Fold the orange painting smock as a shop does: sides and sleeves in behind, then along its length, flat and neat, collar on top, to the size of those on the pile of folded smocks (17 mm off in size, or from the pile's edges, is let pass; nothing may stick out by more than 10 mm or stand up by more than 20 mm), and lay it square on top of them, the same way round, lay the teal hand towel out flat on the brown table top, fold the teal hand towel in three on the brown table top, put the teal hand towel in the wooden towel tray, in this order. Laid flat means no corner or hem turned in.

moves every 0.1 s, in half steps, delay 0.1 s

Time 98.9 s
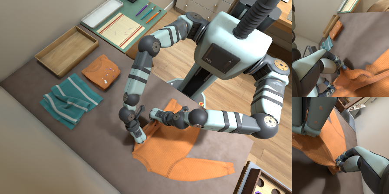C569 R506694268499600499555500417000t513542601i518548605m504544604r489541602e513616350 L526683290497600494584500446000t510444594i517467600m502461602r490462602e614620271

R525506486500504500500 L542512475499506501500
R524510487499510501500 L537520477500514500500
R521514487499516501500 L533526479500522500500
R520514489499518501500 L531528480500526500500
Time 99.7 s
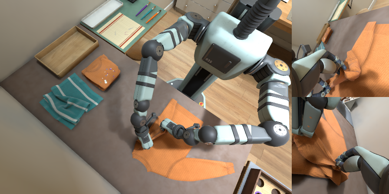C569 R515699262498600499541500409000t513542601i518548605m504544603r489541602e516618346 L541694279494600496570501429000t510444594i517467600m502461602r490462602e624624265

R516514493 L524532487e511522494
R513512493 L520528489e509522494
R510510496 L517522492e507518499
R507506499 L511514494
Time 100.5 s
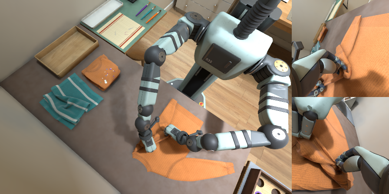C569 R519704259498600499541500409000t513542601i518548606m504544604r489541602e519622343 L548703275495600495569500427000t510444594i517467600m502461602r490462602e629629264

hold
Rt506531477 Lt507485488
Rt504523485i498479490m500494497r500502500 Lt506493495i499506497m502503498r500497500
Rt501504498i499491497m500500499r500505500 Lt503511505i500494502m501497500r500493500
Rt499490503i499499500m500504502r500508500 Lt502524510i501486505m500492503r500490501
Rt499487504i499500500m500505502 Lt501525510i501485505m500491503r500492500
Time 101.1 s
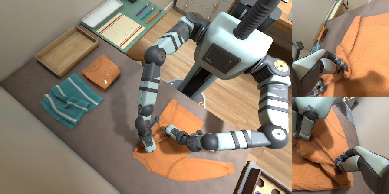C569 R519704259498600499541500409000t513541601i518548606m503544604r489544602e519622343 L548703274495600495569500428000t512446595i517464601m503459603r490458602e629629264

Rt500486503i499500499m500505502 Lt502529511i501484505m500491503r500495500
Rt500490502 Lt503533511i501483505m500491503
Rt500497500m500501500 Lt503538511i500481505m500490503
Rm500499500 Lt504542511i500479505
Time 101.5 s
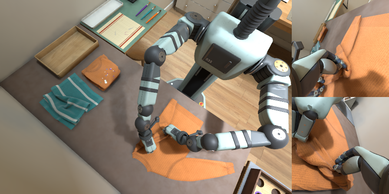C569 R519704258498600499541500409009t513528605i517548605m503550606r489549602e519622343 L548703274495600495569500428000t512448596i517462602m503456604r490451602e629629264

Rt499502500 Lt505546509i500477505m501490502
Rt499499500i500502501m500501500r500502500 Lt506548508i500475505m501490502
R501496504i500503501m500502500r500503500 L501498501t508551507i499470505m501487502r500497500
Ri500502500 Lt509552508i499466506m501490503
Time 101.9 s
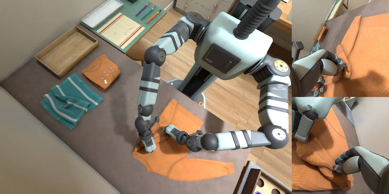C569 R519704259498600499541500409009t513528605i517549605m503549606r489550602e519622343 L548703274495600495569500428000t511452596i517462601m503454603r490451602e629629264

Rt500499500 Lt510553508i499463506m500494502
Lt512555508i499460505r500498500
R501498501t500497500i500504500m500503500r500503500 Lt514557507i499457504m500493502r500497500
L500498503t515557506m500493502
Ri500503500 Li499457504
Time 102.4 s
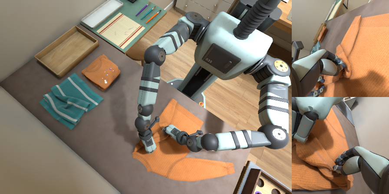C569 R518703259498600499541500409012t512527605i517551605m503551606r489552602e519622343 L548703274495600495569500428000t511452596i517461600m503453603r490447602e629629264

Lt518558506i498456505
L501498501
Lt517558506i498455505
Lt518559506i498454504
Lt519559505
Li499453504
Lt520559505
